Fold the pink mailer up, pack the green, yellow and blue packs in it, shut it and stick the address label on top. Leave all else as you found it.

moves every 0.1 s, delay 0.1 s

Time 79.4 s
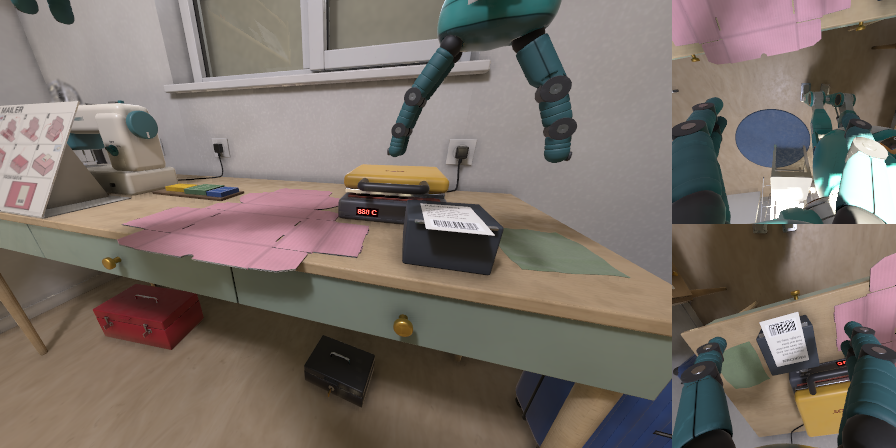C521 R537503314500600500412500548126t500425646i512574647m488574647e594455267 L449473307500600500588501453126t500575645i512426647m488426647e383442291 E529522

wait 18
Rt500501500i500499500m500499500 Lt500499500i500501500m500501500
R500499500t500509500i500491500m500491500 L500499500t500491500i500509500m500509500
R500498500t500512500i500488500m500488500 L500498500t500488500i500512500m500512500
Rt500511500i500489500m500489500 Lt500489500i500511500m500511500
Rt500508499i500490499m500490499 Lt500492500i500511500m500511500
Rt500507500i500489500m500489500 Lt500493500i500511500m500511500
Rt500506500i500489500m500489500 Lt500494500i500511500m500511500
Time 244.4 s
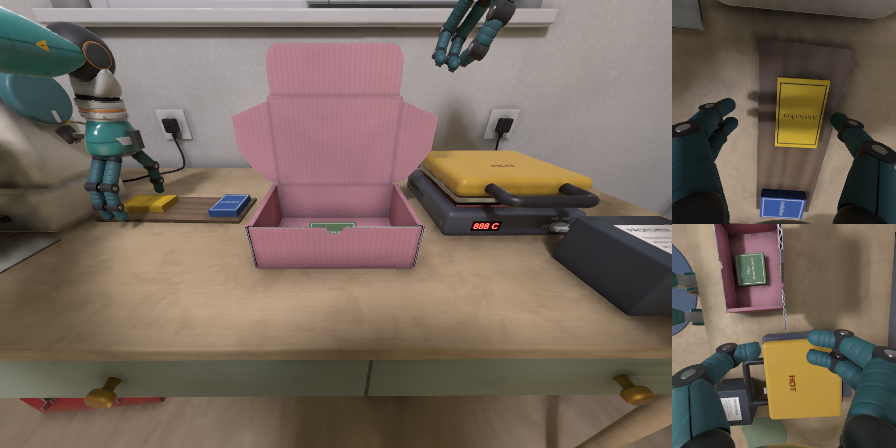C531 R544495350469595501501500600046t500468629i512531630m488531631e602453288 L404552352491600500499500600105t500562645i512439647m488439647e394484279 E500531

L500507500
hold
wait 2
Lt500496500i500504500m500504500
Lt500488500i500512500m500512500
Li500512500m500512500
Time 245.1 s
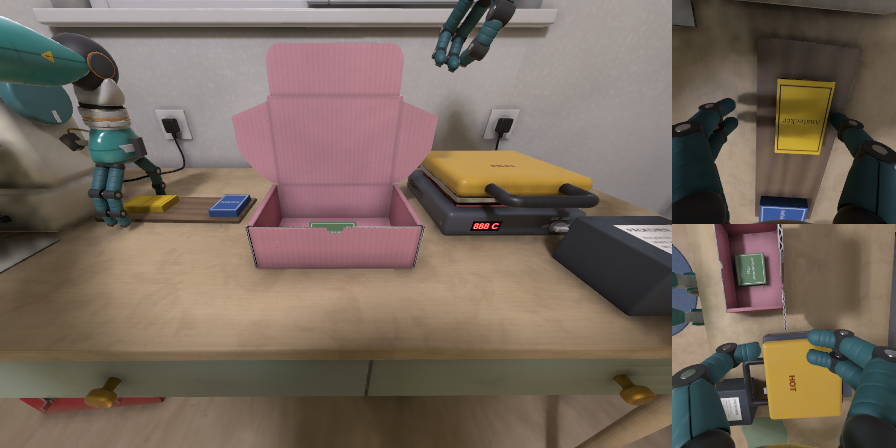C531 R544495350469595501501500600046t500468629i512531630m488531630e602454288 L404553352491600500499500600102t500560645i512441647m488441647e394484279 E500531

Lt500491500i500512500m500512500
Lt500495500i500512500m500512500
Lt500496500i500512500m500512500
Lt500495500i500512500m500512500
Lt500493500i500512500m500512500
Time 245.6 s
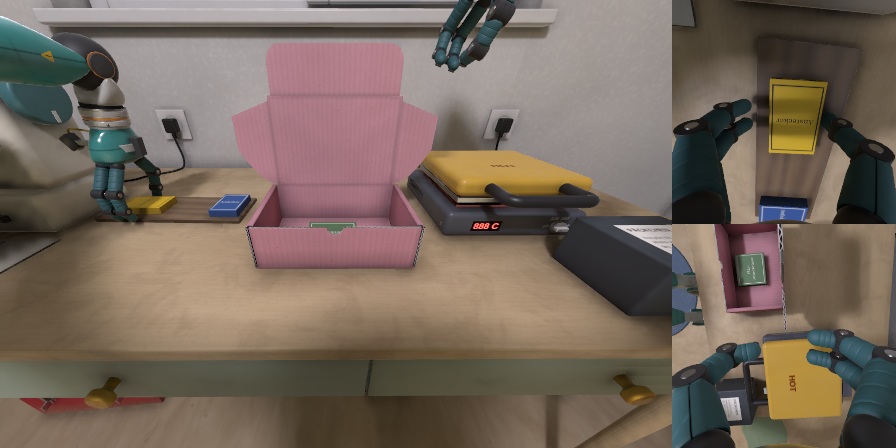C531 R544495350469595501501500600046t500468629i512531630m488531631e602454288 L404553352491600500499500600071t500548645i512460647m488460647e394484279 E500531

Lt500491500i500505500m500505500
Lt500491500i500505500m500505500
Lt500488500i500503500m500500499
Lt500499500m500503500
Lt500496499i500507499m500507499
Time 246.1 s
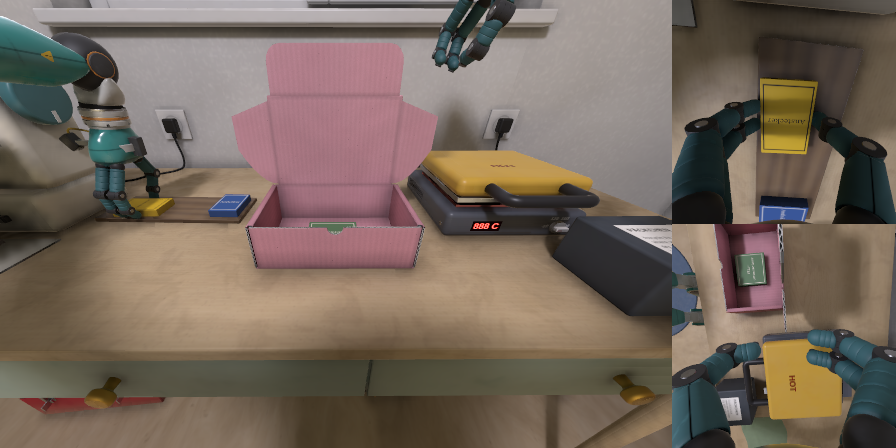C531 R544495350469595501501500600046t500468629i512531630m488531630e602454288 L404553352491600500499500600053t500537646i512467647m488466647e394484279 E500531

Lt500491498i500512497m500511498
Lt500489498m500511498
Lt500486498i500512498m500511498
hold
hold
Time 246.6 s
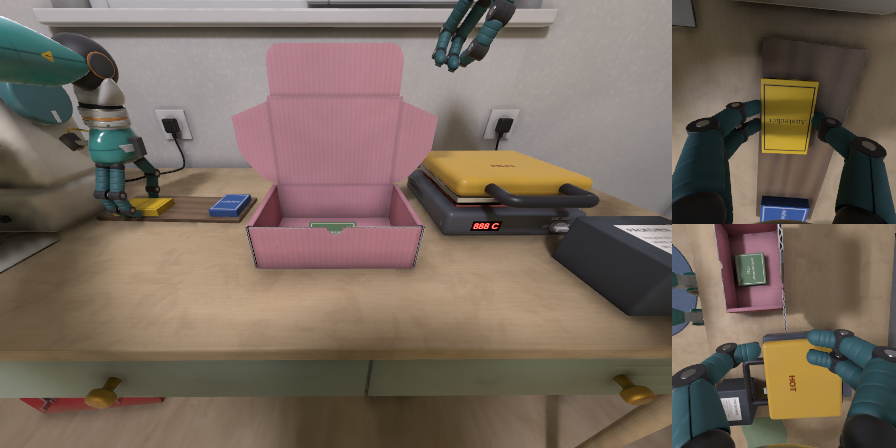C531 R544495350469595501501500600046t500468629i512531630m488531631e602454288 L404553352491600500499500600051t500538645i512470646m488470646e394484279 E500531

L500493499
L500485497
L500472494
L501462491
L506456488500501499500
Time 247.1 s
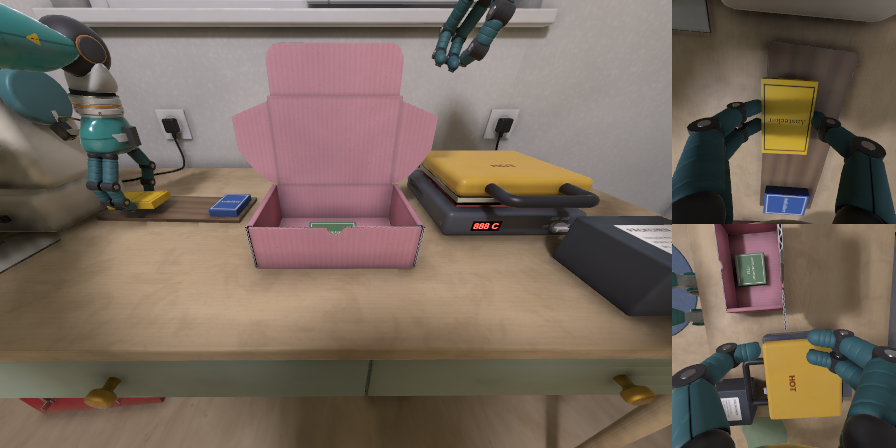C531 R544495350469595501501500600046t500468629i512531630m488531631e603453288 L404544350491600500499500600051t500537645i512470647m488470646e390479277 E500531

L514458484500502499500
L528468478499504498500
L542480472499506498500
L550489471499509498500
L553493472499513497500
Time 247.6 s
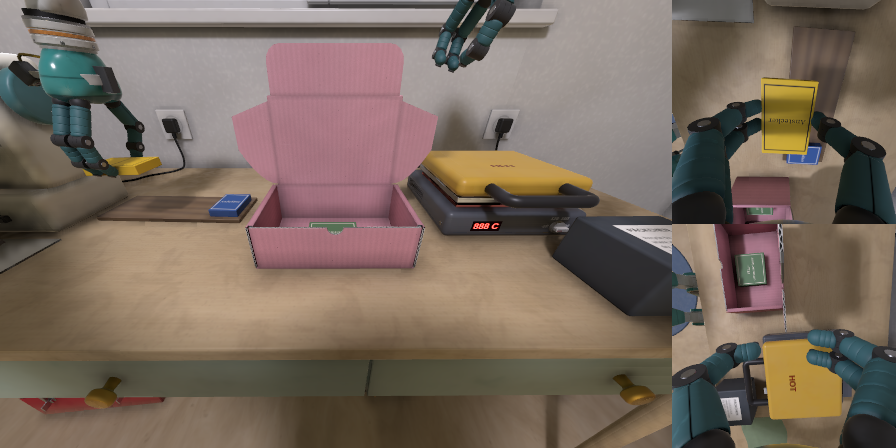C531 R544495350469595500501500600046t500468629i512531630m488531631e603454288 L419527339493600501507499600051t500537645i512470647m488470646e385474273 E500531

L556496475498519498500
L557498478498524499500
L556499484499528499500
L552499488499530499500
L549500491500531500500
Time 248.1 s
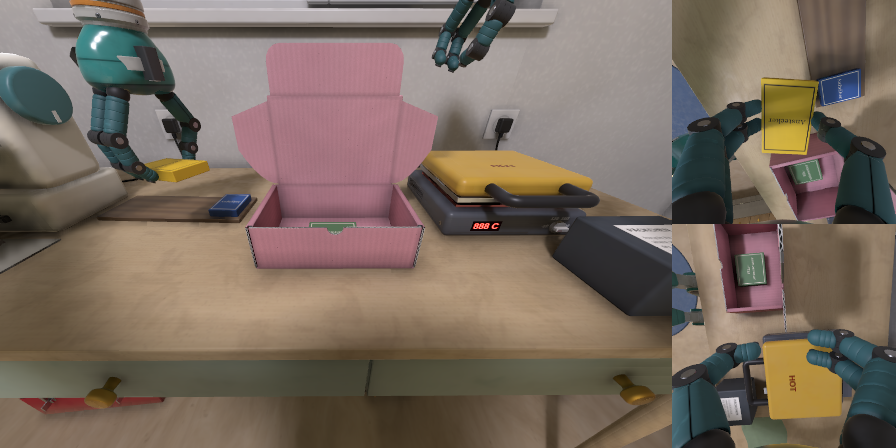C531 R544495350469595501501500600046t500468629i512531630m488531630e602454288 L448525327496600502547500588051t500537645i512470647m488470646e393476280 E500531

L549501493500531500500
L550500495500531500500
L550500497501531500500
L552500500501531500500
L553501501501531500500
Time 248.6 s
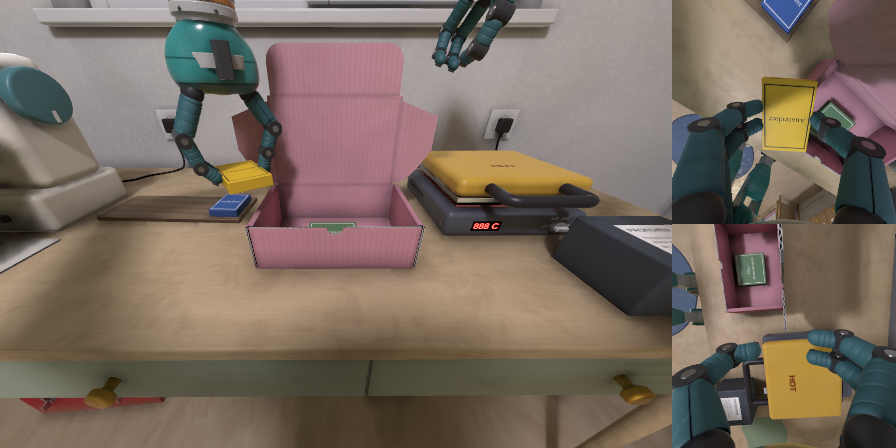C531 R544495350469595501501500600046t500468629i512531630m488531630e602453288 L475525324497600505588501547051t500537645i512470647m488470646e411478291 E500531

L553504503502530500500
L550509504502528499500
L537521503502521499500
L522532502502512500500
L509538500501505500500
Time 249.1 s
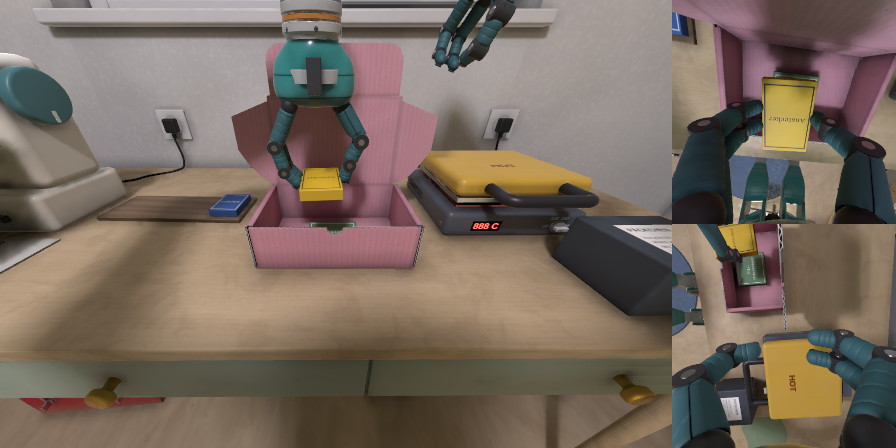C531 R544495350469595501501500600046t500468629i512531630m488531631e602454288 L500532325500600508600500501051t500537645i512470647m488470646e429481296 E500531

L502538500
L499533500
L500524500
L500516500500500500500
L499512500
